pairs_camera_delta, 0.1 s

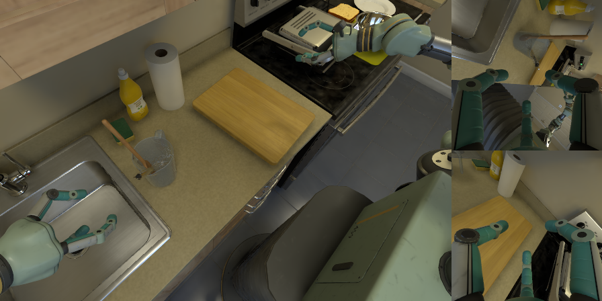R 243 -318 717, -82 -10 56, 39 -81 43, 70, tips 0 -43 146, 37 22 146, -37 22 146. L -260 125 440, 26 -21 94, -42 -90 -8, 70, tips 0 43 146, 38 -21 146, -37 -22 146. Camera 740, 5 -50 -86

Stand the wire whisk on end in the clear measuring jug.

R: position x=+0 y=+0 z=+0 rotation rx=-0.1 ry=+0.0 rz=+0.0 grip=-1 thumb thumb_x=+0 thumb_y=+1 thumb_z=+0 index index_x=+0 index_y=+0 index_z=+0 middle middle_x=+0 middle_y=+0 middle_z=+0 | L: position x=-6 y=+11 z=-11 rotation rx=-0.3 ry=+0.0 rz=+0.0 thumb thumb_x=+0 thumb_y=+0 thumb_z=+0 index index_x=+0 index_y=+0 index_z=+0 middle middle_x=+0 middle_y=+0 middle_z=+0
